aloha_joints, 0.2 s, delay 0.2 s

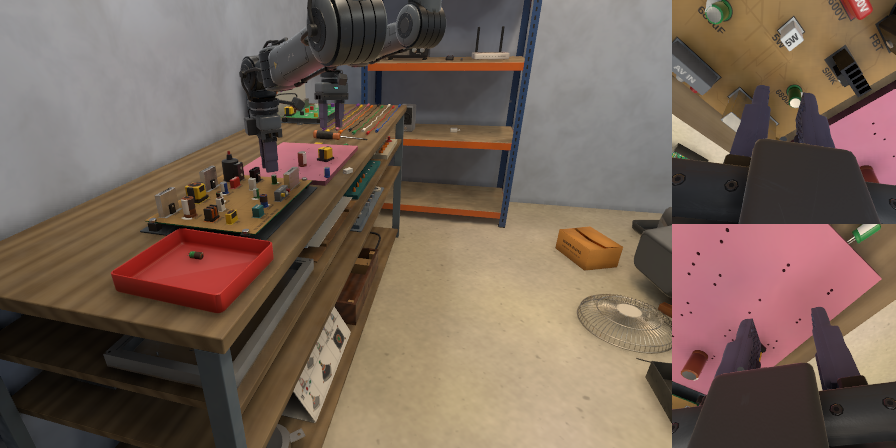R joints -2 -4 33 87 -62 -87 59, 353 -321 857, -3 13 -99, -50 -86 -10, 46. L joints -9 3 -33 91 11 -81 73, 315 61 838, 0 -1 -100, 78 -63 1, 25. Torso joints 626. Base. Camera -276 832 1127, 43 -80 -43, -89 -46 -3
[-0.153, 0.054, -0.582, 1.585, 0.196, -1.416, 1.283, 0.27, -0.034, -0.077, 0.572, 1.526, -1.075, -1.519, 1.021, 0.48, 0.626, 0.000, 0.000, 0.000]

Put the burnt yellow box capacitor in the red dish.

[-0.303, 0.113, -0.347, 1.735, -0.033, -1.411, 1.007, 0.44, 0.282, -0.041, 0.868, 1.145, -1.215, -1.638, 0.262, 0.48, 0.626, 0.000, 0.000, 0.000]
